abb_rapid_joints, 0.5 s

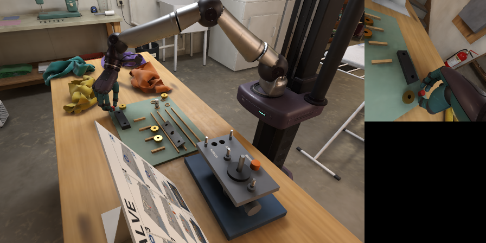R joints 24 53 -2 55 40 61 -82, 695 -178 29, 0 0 -100, 76 64 0, 19, tips 15 30 124, 23 64 125, 6 64 125, -10 40 66, -22 39 60. Torso joints 543. Base. Camera 793 585 492, -38 -71 -59, -89 46 1
MoveAbsJ [24.3,53.5,-1.9,54.7,40.4,61.0,-82.3], vmax, fine, tool0;
g_MoveTo 18.8;
Set_thumb [14.6,30.0,123.9];
Set_index [23.3,63.9,125.5];
Set_middle [6.1,63.6,125.3];
Set_ring [-9.9,40.1,65.8];
Set_little [-21.6,39.0,59.6];
Set_torso [543.5];
Set_base [0.0,0.0,0.0];

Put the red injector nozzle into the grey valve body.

g_MoveTo 4.7;
Set_thumb [14.7,34.9,125.0];
Set_index [23.3,55.7,125.6];
Set_middle [6.1,54.4,125.4];
Set_ring [-10.0,40.1,65.6];
Set_little [-21.4,39.1,59.7];
Set_base [0.0,-0.2,0.0];
